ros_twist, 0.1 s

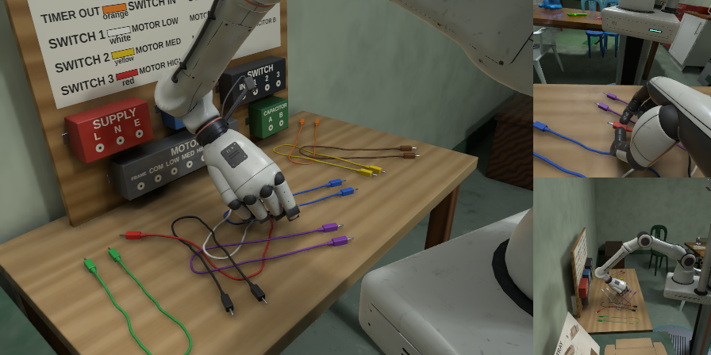R 531 85 29, 0 -46 -89, -100 2 -1, 0, tips 26 52 155, 26 80 157, 9 65 88, -14 62 79, -31 60 72. Base. Camera -104 423 497, 79 -37 -48, -44 -90 -4

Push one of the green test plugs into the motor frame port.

twist: {linear: {x: 0.005, y: -0.002, z: -0.052}, angular: {x: 0.00, y: 0.01, z: 0.18}}
gripper: {position: 0.000}
thumb: {thumb_x: 0.000, thumb_y: 0.000, thumb_z: 0.000}
index: {index_x: 0.000, index_y: 0.000, index_z: 0.000}
middle: {middle_x: 0.000, middle_y: 0.000, middle_z: 0.000}
ring: {ring_x: 0.000, ring_y: 0.000, ring_z: 0.000}
little: {little_x: 0.000, little_y: 0.000, little_z: 0.000}
cmd_vel: {linear: {x: 0.000, y: 0.000}, angular: {z: 0.00}}
